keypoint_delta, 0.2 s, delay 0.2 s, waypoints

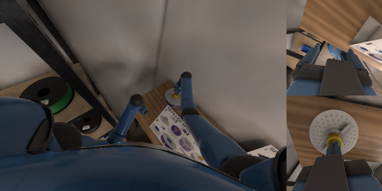R 322 754 502, 0 100 0, 80 0 -60, 5. L -19 709 301, 9 99 12, 80 0 -60, 92. Base. Camera 1728, 0 85 53, 100 0 0

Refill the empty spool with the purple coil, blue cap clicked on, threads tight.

R500522500504501497497501503 L500500500 B500500500
